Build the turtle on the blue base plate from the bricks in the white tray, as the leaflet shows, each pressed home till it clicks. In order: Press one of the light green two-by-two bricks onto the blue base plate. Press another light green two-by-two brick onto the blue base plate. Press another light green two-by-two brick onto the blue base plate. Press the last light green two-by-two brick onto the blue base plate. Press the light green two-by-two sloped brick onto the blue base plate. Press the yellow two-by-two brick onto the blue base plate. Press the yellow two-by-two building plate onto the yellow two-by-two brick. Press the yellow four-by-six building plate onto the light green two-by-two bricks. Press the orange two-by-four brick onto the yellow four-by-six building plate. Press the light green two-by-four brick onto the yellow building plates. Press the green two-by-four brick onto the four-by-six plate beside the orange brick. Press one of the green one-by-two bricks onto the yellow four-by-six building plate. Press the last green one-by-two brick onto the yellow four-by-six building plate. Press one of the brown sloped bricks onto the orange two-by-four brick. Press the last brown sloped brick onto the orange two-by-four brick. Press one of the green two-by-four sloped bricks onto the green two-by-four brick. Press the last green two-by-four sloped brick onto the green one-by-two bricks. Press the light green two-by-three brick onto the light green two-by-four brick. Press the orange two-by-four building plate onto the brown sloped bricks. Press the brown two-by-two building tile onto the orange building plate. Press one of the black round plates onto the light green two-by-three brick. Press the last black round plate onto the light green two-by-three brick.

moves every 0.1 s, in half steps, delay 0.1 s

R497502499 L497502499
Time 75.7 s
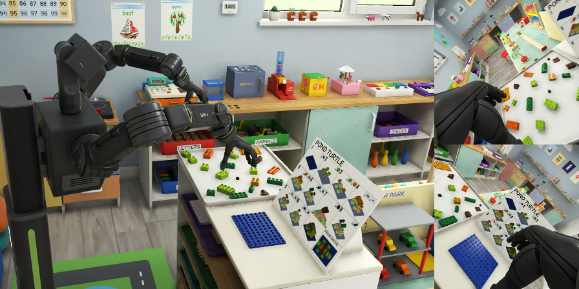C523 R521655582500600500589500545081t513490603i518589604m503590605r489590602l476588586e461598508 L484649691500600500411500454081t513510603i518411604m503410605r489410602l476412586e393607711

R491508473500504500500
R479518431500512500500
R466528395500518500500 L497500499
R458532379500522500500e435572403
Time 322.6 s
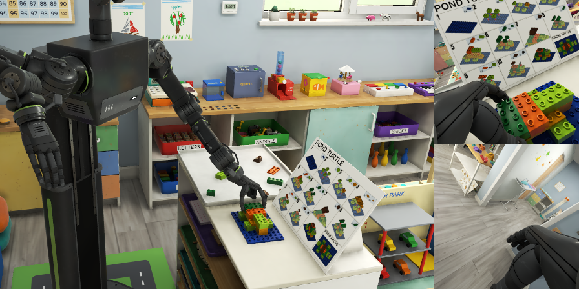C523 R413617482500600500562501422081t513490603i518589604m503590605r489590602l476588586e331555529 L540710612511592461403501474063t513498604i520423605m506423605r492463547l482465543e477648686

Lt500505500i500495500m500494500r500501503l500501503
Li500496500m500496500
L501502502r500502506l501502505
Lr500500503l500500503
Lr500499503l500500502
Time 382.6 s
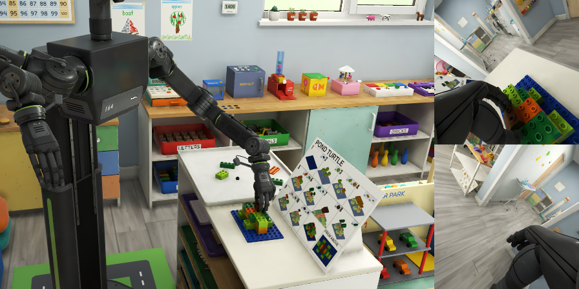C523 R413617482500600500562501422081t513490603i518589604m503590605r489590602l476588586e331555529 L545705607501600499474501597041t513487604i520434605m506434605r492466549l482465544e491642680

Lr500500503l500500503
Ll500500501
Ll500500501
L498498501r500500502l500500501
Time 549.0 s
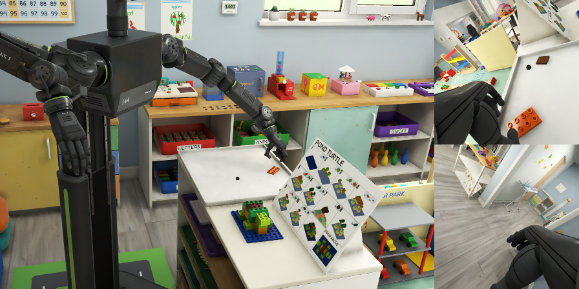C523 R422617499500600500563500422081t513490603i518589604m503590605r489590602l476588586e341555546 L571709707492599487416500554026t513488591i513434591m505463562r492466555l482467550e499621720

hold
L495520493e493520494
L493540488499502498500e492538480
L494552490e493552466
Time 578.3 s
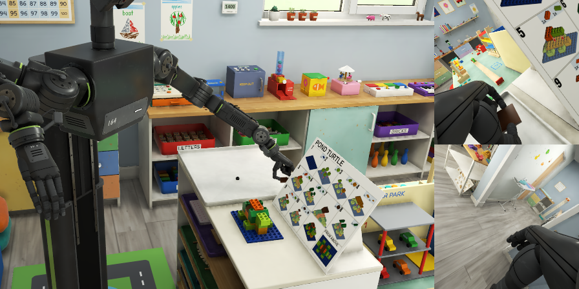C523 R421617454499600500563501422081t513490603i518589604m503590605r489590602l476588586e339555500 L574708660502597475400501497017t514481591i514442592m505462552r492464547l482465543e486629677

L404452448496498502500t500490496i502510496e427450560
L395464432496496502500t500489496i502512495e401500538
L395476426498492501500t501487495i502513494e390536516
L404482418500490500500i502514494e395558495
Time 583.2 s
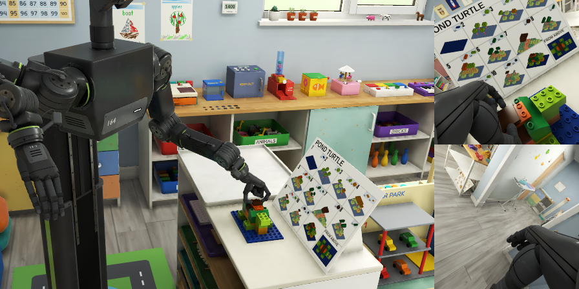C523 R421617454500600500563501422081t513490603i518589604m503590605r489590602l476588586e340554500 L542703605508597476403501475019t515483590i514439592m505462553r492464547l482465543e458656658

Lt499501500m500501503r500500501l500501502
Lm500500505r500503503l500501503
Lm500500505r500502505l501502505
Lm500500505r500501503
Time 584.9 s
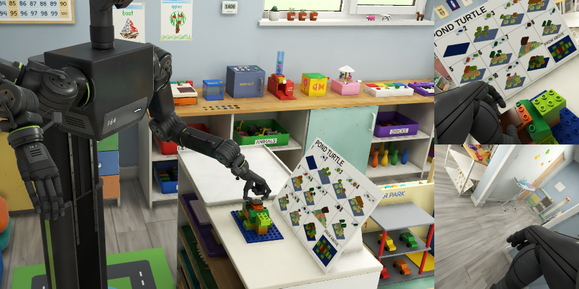C523 R421617454500600500563500422081t513490603i518589604m503590605r489590602l476588586e340554500 L542700605508597476403501475018t514483590i514440592m505464562r492466555l482467550e459655659

Li501505500
Lt501498500i501505500
Lt501498500i501505500
Lt500497500i500505500
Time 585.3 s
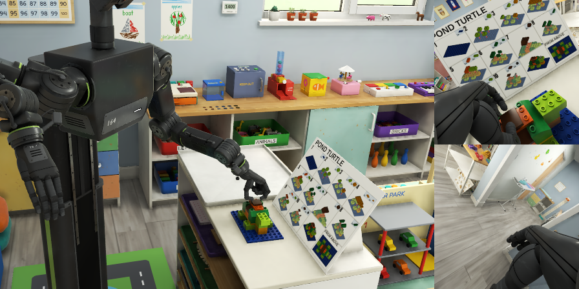C523 R421617454500600500563500422081t513490603i518589604m503590605r489590602l476588586e340554500 L542700605508597476403501475012t514479590i515445592m505464562r492466555l482467550e459655659

Lt500496500i500505500
Lt500496500i500505500
Lt500496500
Lt500497500
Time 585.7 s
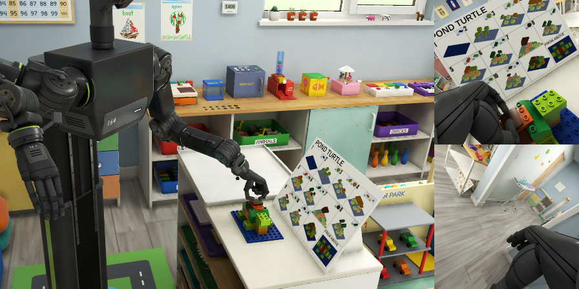C523 R421617454500600500563501422081t513490603i518589604m503590605r489590602l476588586e340554500 L542700605508597476403501475005t514475590i515451592m505464562r492466555l482467550e459655659

Lt500497500i500501500
Lt500497500
Lt500496500
Lt501498499i501503499
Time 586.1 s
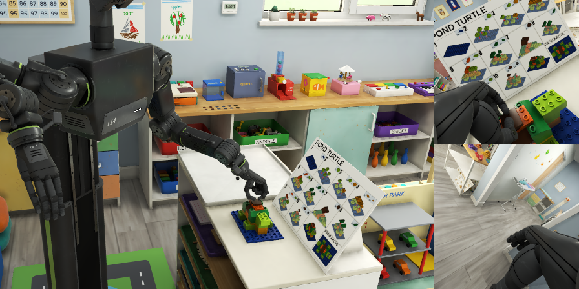C523 R421617454500600500563500422081t513490603i518589604m503590605r489590602l476588586e340554500 L542700605508597476403501475001t514471591i515452592m505464562r492466555l482467550e459655659

Lt501493496i502508495m500500498r500499499l500500499
Lt500499499i500502499m500499500r500500501l501500500
L501502502498500501500t499500501i499497501m500500501
L501500502i499496502m500500501l500500501
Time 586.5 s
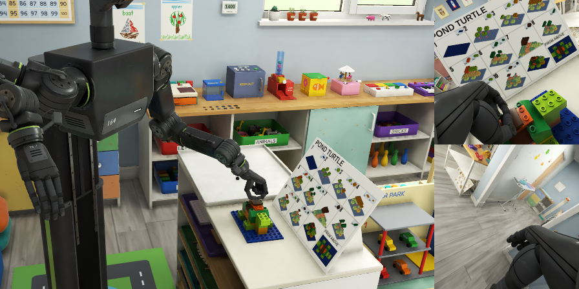C523 R421617454500600500563500422081t513490603i518589604m503590605r489590602l476588586e340554500 L542700605508597476403501475000t515468589i516456590m505463562r492466555l482467550e459655659

Lt500500501
hold
L501500502
hold
L501500502
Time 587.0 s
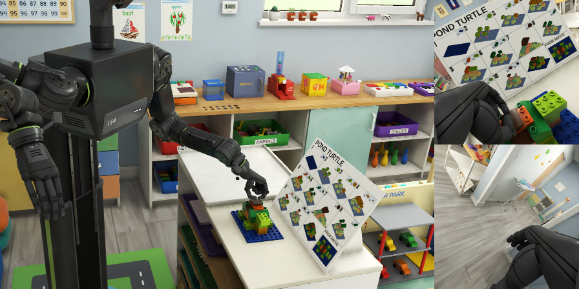C523 R421617454500600500563500422081t513490603i518589604m503590605r489590602l476588586e340554500 L543699605507597475403501475000t515468590i516453591m505463563r492466556l482467550e459655659

L501500502
L501500502499500503500
hold
hold
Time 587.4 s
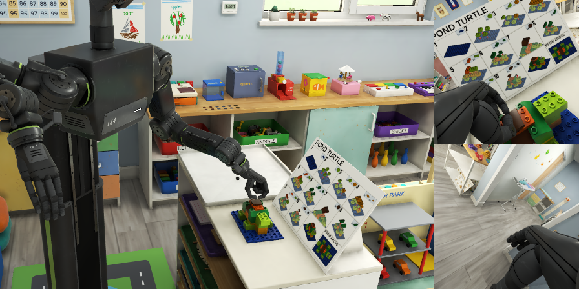C523 R421617454500600500563500422081t513490603i518589604m503590605r489590602l476588586e340554500 L543699605507596475403500475000t515468590i516453591m505463563r492466556l482467550e459655660

hold
L498510501
L496518502502498499500
L496522502
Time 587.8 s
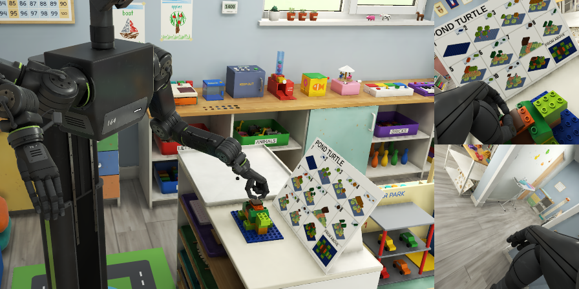C523 R421617454500600500563500422081t513490603i518589604m503590605r489590602l476588586e340554500 L543699605506597475403500475000t515468590i516453591m505463563r492466556l482467550e459655660

L498518501
L501514502
L501512502
L501514502
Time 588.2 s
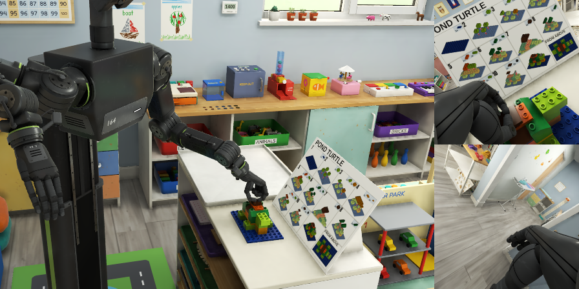C523 R421617453500600500563500422081t513490603i518589604m503590605r489590602l476588586e340554500 L542702605507597475403500474000t515468590i516453591m505463563r492466556l482467550e458655659

L501518502
L501520502
L501522502t500499500i500501500r500500499l500500499
L501524502t501495498i501505498m500500498r500500498l500500498
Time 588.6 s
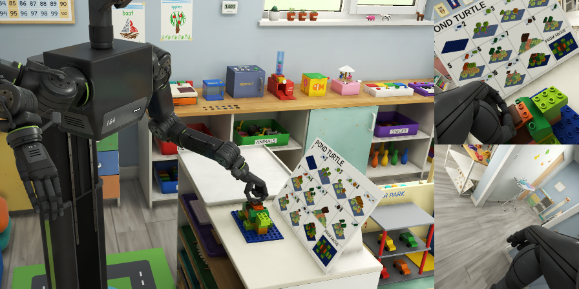C523 R420617454500600500563500422081t513490603i518589604m503590605r489590602l476588586e340554500 L542702605507597475403501474000t515467589i516454590m505463563r492466556l482467550e458656658

L501524502t501491496i502509496m500500497r500500497l501500498
L501522502t501490496i502509496l501500498
Lm500500497r500500497l501500498
L501516502l500500498
L501508502m500500497r500500498l500500498
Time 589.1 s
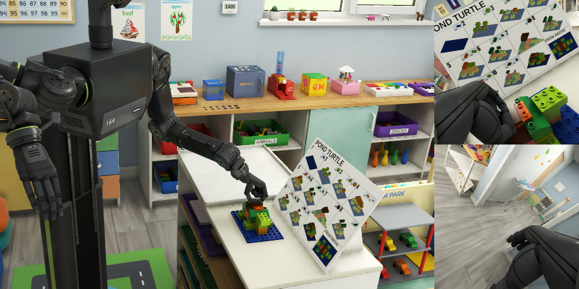C523 R420617453500600500563500422081t513490603i518589604m503590605r489590602l476588586e340554500 L542703605508597475403501474000t515465587i516456589m505463559r492467553l483467548e458656658

L501500502t501491496r500500498l500500498
L500490504t501492497i502508497m500500497r500500498
L496474512t500493497i501506497r500500498l500499498e503486524
L493460520t499503502i499497502m500500502r499500506l500500505
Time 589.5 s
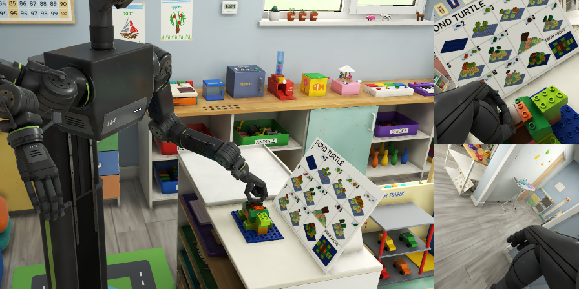C523 R421617453500600500563501422081t513490603i518589604m503590605r489590602l476588586e340555500 L542702605507597475403500474000t515465589i516456590m505463556r492467550l482467545e458656658

L495466519m500501504r499498505
Lm500500503r500499504
L500496504i500499500m500500502r500500502
Lm500500502
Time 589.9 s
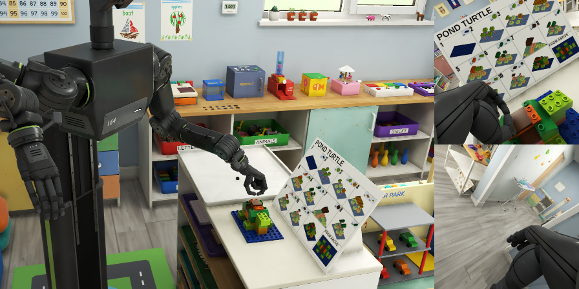C523 R421617454500600500563500422081t513490603i518589604m503590605r489590602l476588586e340555500 L542697608507597475403500474000t514468590i515453592m505464558r492466554l482467550e459653663

hold
Lm500500502
L505496511t500505500i499495500m500500502
L513484527502498499500t500511500i499489500
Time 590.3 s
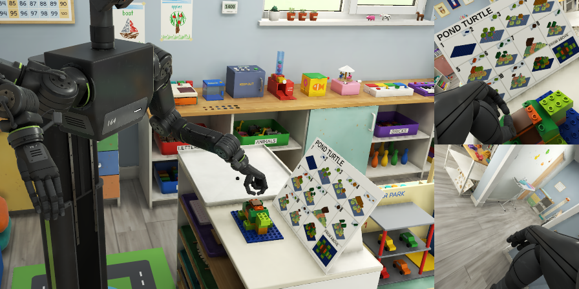C523 R421617454500600500563501422081t513490603i518589604m503590605r489590602l476588586e340555500 L542697608507597475403500474000t514468591i516453592m505464561r492467556l482467550e459653663

L524478555504496500500t500511500i499489500
L535480581507494501500
L539488603508494503500
L538494616510492503500
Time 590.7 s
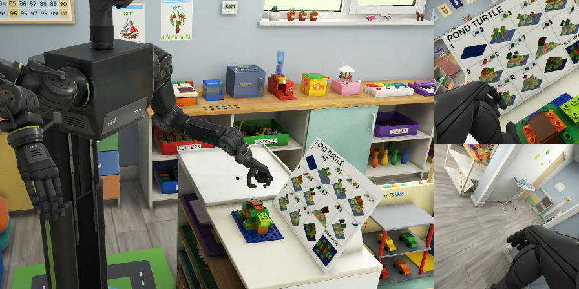C523 R421617453500600500563501422081t513490603i518589604m503590605r489590602l476588586e340555500 L546693617507597478404500472014t514479591i514442592m505464562r492467556l482467550e460650667

L530500622510492503500e507452553
L519502626510492504500
L508502626510492504500
L495502627510492503500
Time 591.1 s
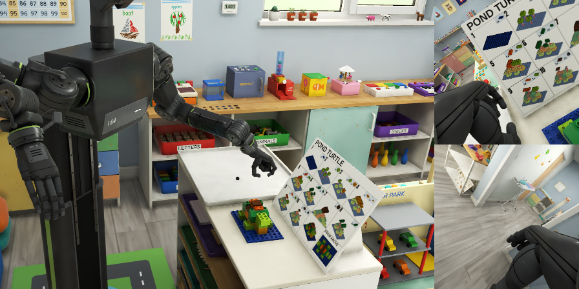C523 R421617454500600500563500422081t513490603i518589604m503590605r489590602l476588586e340555500 L551693638505598483405500468015t514480591i514441592m505464562r492467556l482467550e461643675

L482504626510492503500
L470504624510492503500
L458506621512492504500
L448506616512490504500
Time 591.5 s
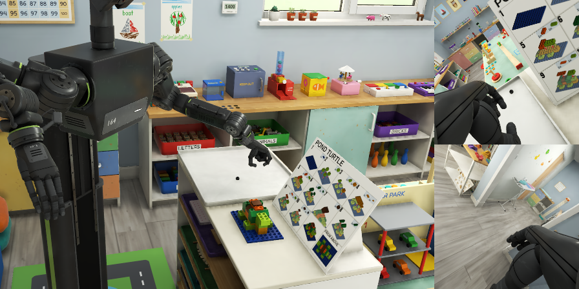C523 R421617454500600500563500422081t513490603i518589604m503590605r489590602l476588586e339555500 L548693657505599488407500464015t514480591i514441592m505464562r492467556l482467550e456635683

L438516607510490504500e441462524
L431528601510492504500
L431544586510492504500
L442560569510492504500
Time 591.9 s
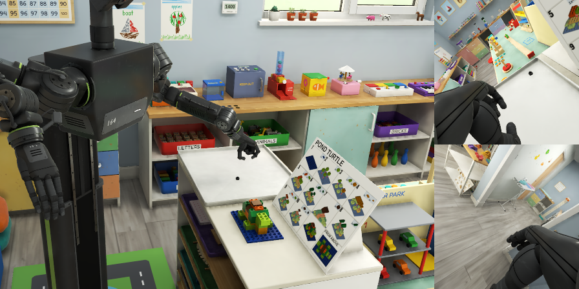C523 R421617454500600500563500422081t513490603i518589604m503590605r489590602l476588586e340555500 L539695676503600494409500459015t514480591i514441592m505464562r492467556l482467550e446629687

L458568545508494503500
L474570526508494503500
L487556512
L495534504
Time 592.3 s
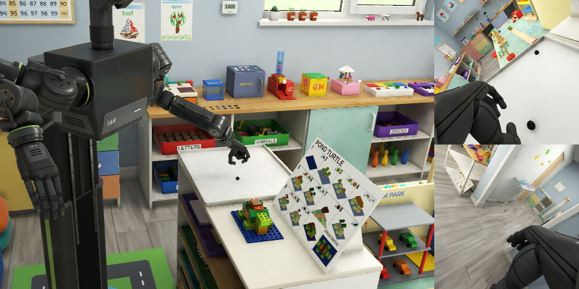C523 R421617454500600500563500422081t513490603i518589604m503590605r489590602l476588586e340555500 L530706686501600499410500456015t514480591i514441592m505464562r492467556l482467550e441631685

hold
hold
hold
L504522490
L508544484501500502500
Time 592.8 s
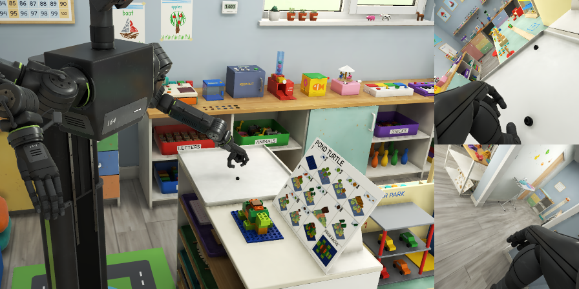C523 R421617454500600500563500422081t513490603i518589604m503590605r489590602l476588586e340555500 L530709686500600500411500455015t514480591i514441592m505464562r492467556l482467550e441634683

L508556484
L504556490
L502546495
L499534498
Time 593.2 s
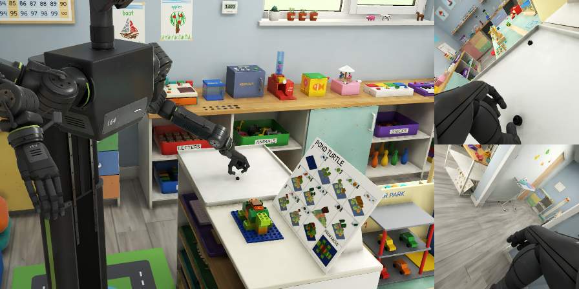C523 R421617454500600500563500422081t513490603i518589604m503590605r489590602l476588586e340555500 L531717684500600500411500455015t514480591i514441592m505464562r492467556l482467550e444639679

L500524500
L500520500
hold
hold
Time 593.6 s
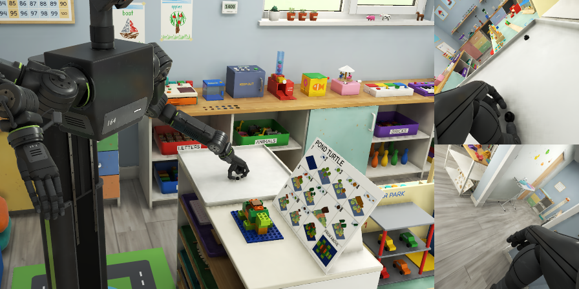C523 R421617454500600500563500422081t513490603i518589604m503590605r489590602l476588586e340555500 L531721684500600500411500455015t514480591i514441592m505464562r492467556l482467550e445641677

hold
Lt500497500i500503500
Lt500495500i500505500
hold
Li500504501
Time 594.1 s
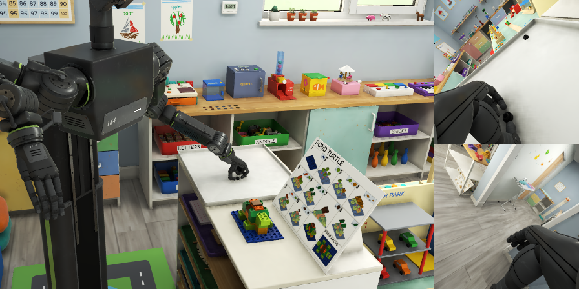C523 R421617454500600500563500422081t513490603i518589604m503590605r489590602l476588586e340555500 L531722684500600500411500455011t514478591i514444591m505464562r492467556l482467550e445642677

Li500504501
Lt500498500i500504501
Lt501498500i501505500
Lt500501499i500501499
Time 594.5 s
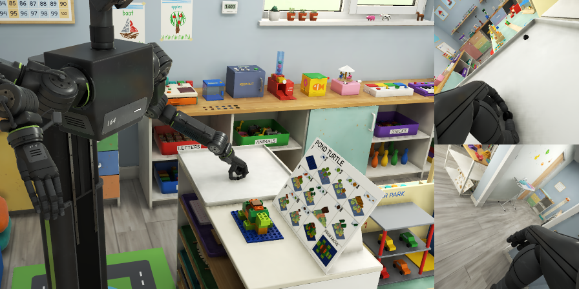C523 R421617454500600500563500422081t513490603i518589604m503590605r489590602l476588586e340555500 L531722684500600500411500455006t514475591i515448592m505464562r492467556l482467550e445642677

L498506501t501498498i501503498m500499499r500500499l500500499
Lt501495497i501505497m500500497r500500497l500500498
Lt501494498
Lt500494498i500506498m500500497l501500498
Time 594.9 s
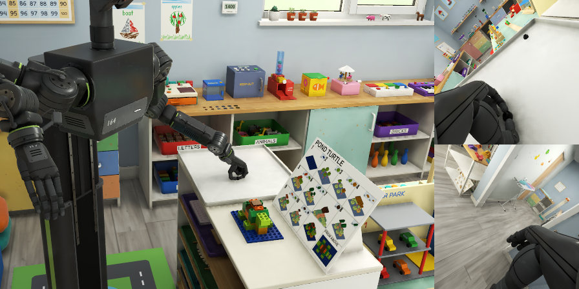C523 R421617454500600500563500422081t513490603i518589604m503590605r489590602l476588586e340555500 L531722684500600500411500455006t515475590i515450591m505464561r492467555l482467550e445642677

Li501506498m500500497r500500498l501500498
L500500500t500494498r500500498
L500496500m500500497r500500498l500500498
L502488499e499486513
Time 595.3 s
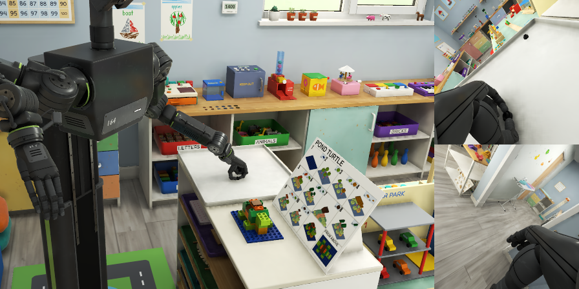C523 R421617454500600500563500422081t513490603i518589604m503590605r489590602l476588586e340555500 L531722684500600500411500455005t515474590i515450591m506464557r492467552l483467547e445642677

L502482499m500500498r500500498l500500498
L502478499
L500474500m500499498r500499498l500499498
L500470500
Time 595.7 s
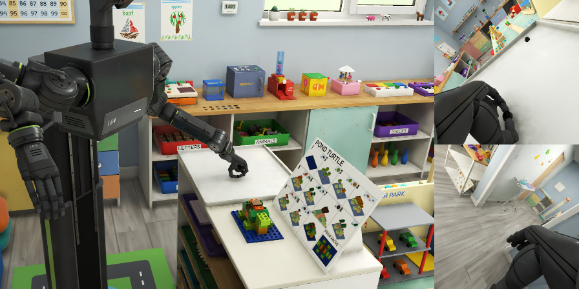C523 R421617454500600500563500422081t513490603i518589604m503590605r489590602l476588586e340555500 L531719684500600500411500455004t514474590i516450591m506464555r492467550l482467545e444640678

L500468500
L500478500
Lr500499499l500499499
hold
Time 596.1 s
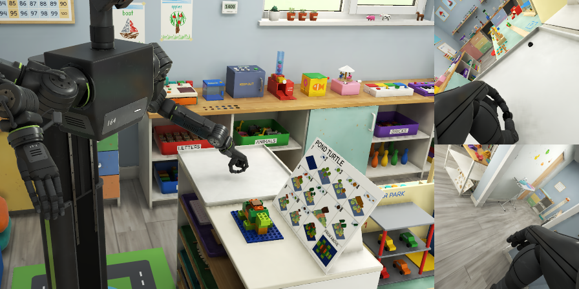C523 R421617454500600500563500422081t513490603i518589604m503590605r489590602l476588586e340555500 L531714684500600500411500455005t514474590i516450591m506463553r492466548l482466544e443637681

hold
hold
Lt501494498r499499499
hold
hold
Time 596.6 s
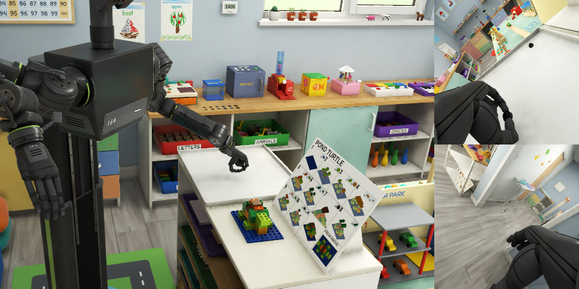C523 R421617454500600500563500422081t513490603i518589604m503590605r489590602l476588586e340555500 L531713684500600500411500455005t514474590i516450591m506463553r491465547l482465543e443637681

hold
L500482496500506500500
L503462490500512500500
L506440472500518500500
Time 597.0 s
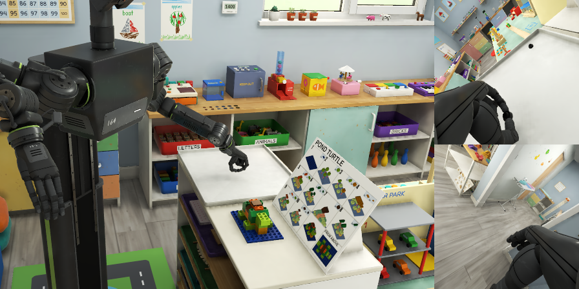C523 R421617454500600500563500422081t513490603i518589604m503590605r489590602l476588586e340555500 L531712684500600500410500456005t515474590i516450591m506463553r491464547l482465543e443636681

L511432452500524500500
L515438420500530500500e511460528
L521452397500534500500e525474520
L524472378498536501500
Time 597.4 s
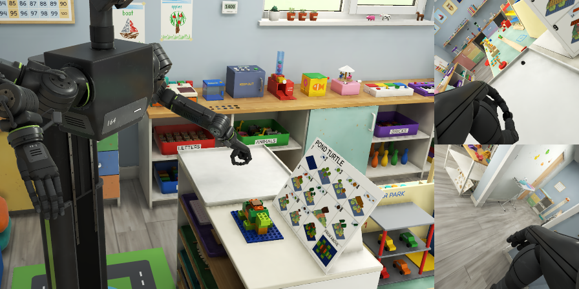C523 R421617454500600500563500422081t513490603i518589604m503590605r489590602l476588586e340555500 L533701675500600501405500470005t515474590i516450591m506463553r491464547l482465543e443630686

L525488371498536501500
L527496368498536501500
L526500367497536499500
L526500367497536499500
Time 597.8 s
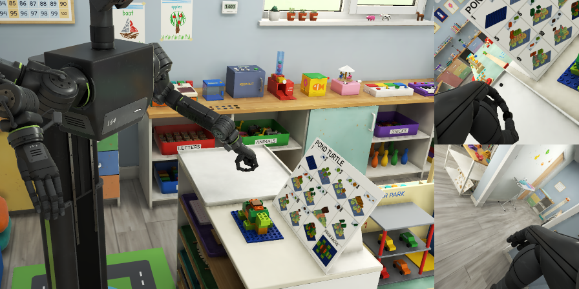C523 R421617454500600500563500422081t513490603i518589604m503590605r489590602l476588586e340555500 L537698653500600501401500490005t515474590i516450591m506463553r491464547l482465543e450631686

L526500367498536501500
L526500367500536500500
L528500366500538500500
L528500366497538499500
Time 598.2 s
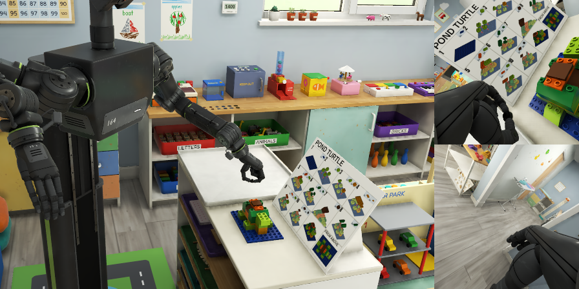C523 R421617454500600500563500422081t513490603i518589604m503590605r489590602l476588586e340555500 L541698631500600501401500511005t515474590i516450591m506463553r491464547l482465543e460636682

L528500368497538499500
L527500368498536501500
L527500368498536501500
L523504376498534501500
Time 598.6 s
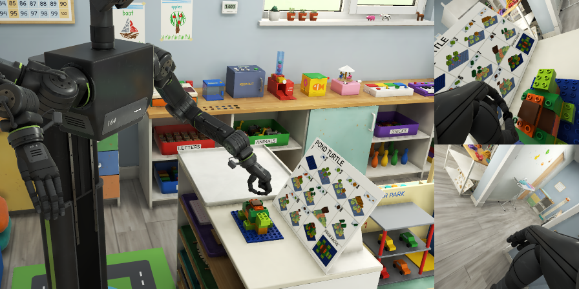C523 R421617454500600500563500422081t513490603i518589604m503590605r489590602l476588586e340555500 L545698609500600501405500532005t515474590i516450591m506463553r491464547l482465543e472642673

L521510388497530499500
L517522415497524499500
L511532442497518499500
L506528467
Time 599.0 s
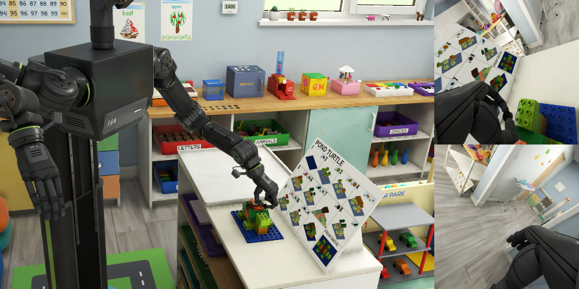C523 R421617453499600500563501422081t513490603i518589604m503590605r489590602l476588586e340555500 L549700591500600500412500547005t515474590i516450591m506463553r491464547l482465543e481648661

hold
hold
L498504501500502500500
hold
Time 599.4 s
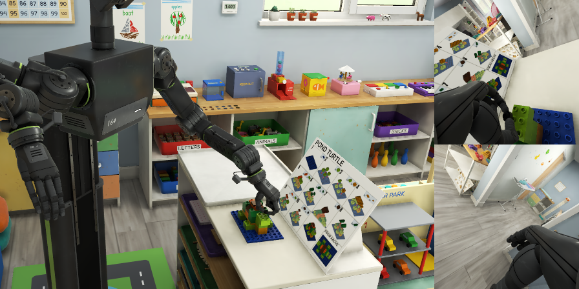C523 R421617454500600500563501422081t513490603i518589604m503590605r489590602l476588586e340555500 L549702588500600500413500550005t515474590i516450591m506463553r491464547l482465543e482649658

hold
L501502502
L501504502
L501510502
L500512500
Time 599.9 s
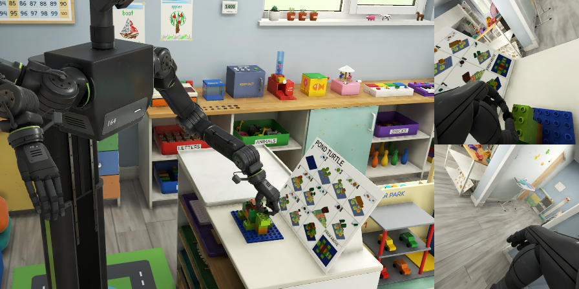C523 R421617453500600500563501422081t513490603i518589604m503590605r489590602l476588586e340555500 L549702588500600500414500550005t515474590i516450591m506463553r491464547l482465543e482649658

L500510500
L500508500
L500508500
L498508501
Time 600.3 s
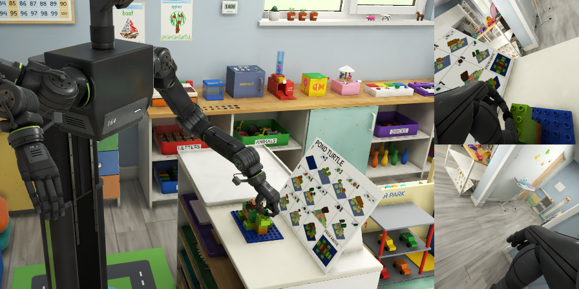C523 R421617453500600500563501422081t513490603i518589604m503590605r489590602l476588586e340555500 L549704588500600500414500550005t515474590i516450591m506463553r491464547l482465543e482649657

L499508503
L499508503
hold
hold
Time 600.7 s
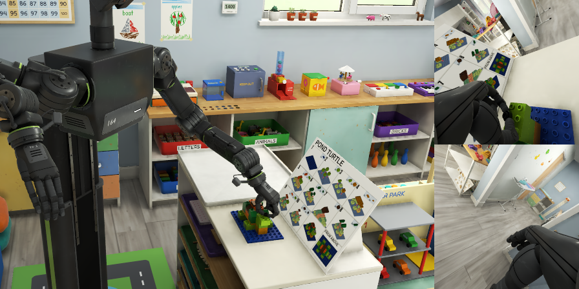C523 R421617453500600500563501422081t513490603i518589604m503590605r489590602l476588586e340555500 L549705588500600500414500550005t515474590i516450591m506463553r491464547l482465543e482650657

hold
Lt500497499i500503498
Lt500500501i500501500
Lt500501500i500499500
Lt500502500i500498500
Lt500503500i500498500
hold
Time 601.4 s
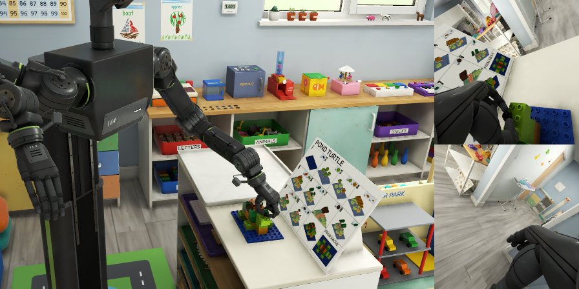C523 R421617453500600500563501422081t513490603i518589604m503590605r489590602l476588586e340555500 L549705588500600500414500550006t515475590i515449591m506463553r491464547l482465543e482650657

hold
Lt500502501
L498502501
Lt500503502
L498496501
L498486501
L499480503
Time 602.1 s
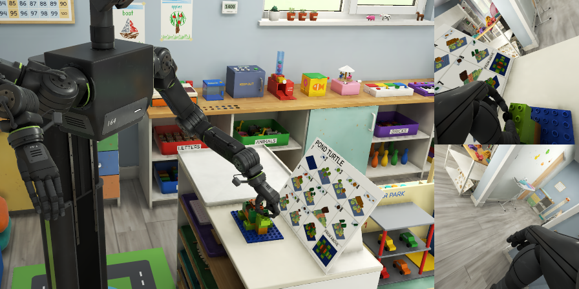C523 R421617453500600500563501422081t513490603i518589604m503590605r489590602l476588586e340555500 L549704588500600500414500550010t515477590i515448591m506463553r491464547l482465543e482650657

L501476502t500499500i500498500m500501503r500501502l500500501
L501482502t500498500m500501506r500502505l501502504
Li499498500m500501506r500500504l500501503
Lm500500505r500500503l501502503
